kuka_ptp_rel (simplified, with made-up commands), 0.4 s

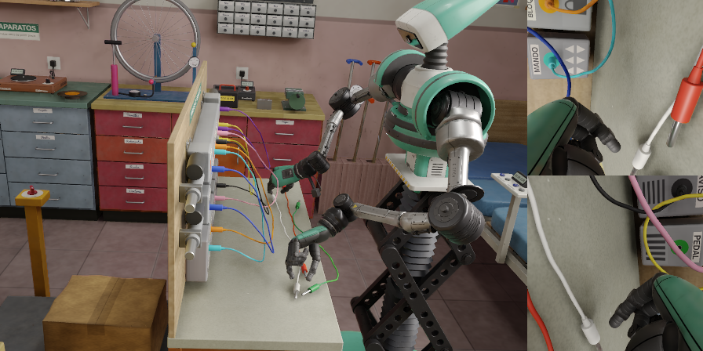R joints 46 53 -93 113 -5 -85 58, 402 -268 860, 12 -67 -74, 98 18 -1, 16, tips 15 25 125, 15 69 126, 6 43 74, -10 40 66, -22 39 60. L joints 11 54 -57 118 -19 -82 43, 375 295 862, 11 68 -72, -99 17 0, 16, tips 15 -25 124, 15 -68 125, 6 -43 74, -10 -40 66, -21 -39 59. Torso joints 376. Base. Camera 561 1454 1590, -6 -93 -36, -100 4 6

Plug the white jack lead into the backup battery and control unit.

R: PTP_REL {A1 -1.09, A2 -3.47, A3 0.39, A4 -5.27, A5 -0.13, A6 0.66, A7 1.25}
R: GRIP(11.1)
R: SET_thumb({thumb_x 0.1, thumb_y 3.8, thumb_z 0.0})
R: SET_index({index_x -0.2, index_y -4.5, index_z 0.6})
L: PTP_REL {A1 0.48, A2 -3.74, A3 -0.49, A4 -5.54, A5 -1.41, A6 1.13, A7 0.94}
L: GRIP(11.9)
L: SET_thumb({thumb_x 0.0, thumb_y -3.8, thumb_z 0.0})
L: SET_index({index_x 0.2, index_y 1.6, index_z 0.0})
